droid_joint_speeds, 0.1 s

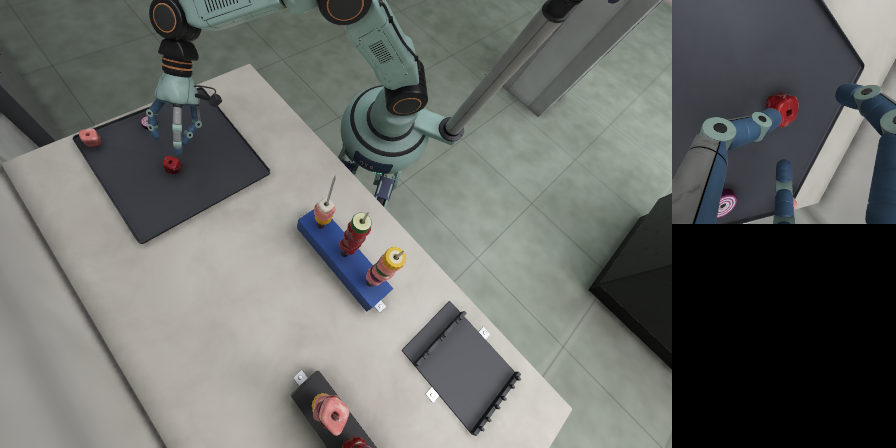R joints 66 29 83 53 64 -62, 388 -475 81, 57 10 -82, 75 -49 46, 69, tips 0 -11 146, 50 29 147, -50 29 147. Torso joints 63. Base. Camera 773 -45 743, -44 0 -90, -32 93 16

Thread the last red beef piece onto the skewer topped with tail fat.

[-0.24, 0.18, -0.05, 0.09, -0.29, 0.07, 0.51, 0.000, 0.000, 0.000, 0.000, 0.000, 0.000, 0.000, 0.000, 0.000, 0.000, 0.000, 0.000, 0.00]
